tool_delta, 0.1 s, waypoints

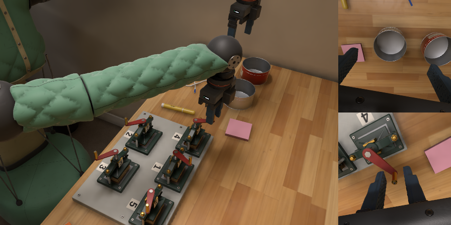R 139 609 630, 0 100 0, 62 0 78, 28. L 236 499 886, 0 100 0, 62 0 79, 110. Camera 744, 1 69 73, 100 -2 0

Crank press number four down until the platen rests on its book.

R499499500500500500472 L499499500500500500500
